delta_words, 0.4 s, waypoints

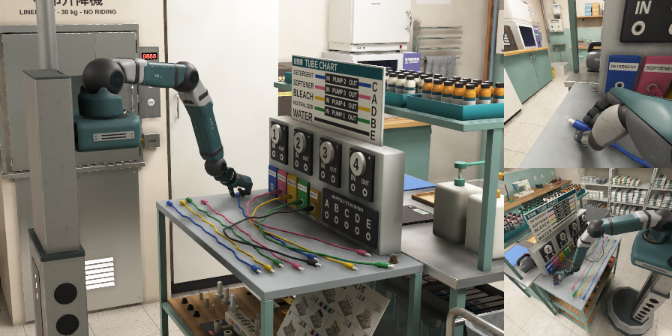R -51 693 2608, -16 76 63, 97 0 24, 10, tips 16 29 124, 16 64 126, 6 44 74. Camera 707, 0 22 98, 100 0 0

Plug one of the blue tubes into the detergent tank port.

R down 5 near 1 cw 1 close 7t499505500i500495500m500500500
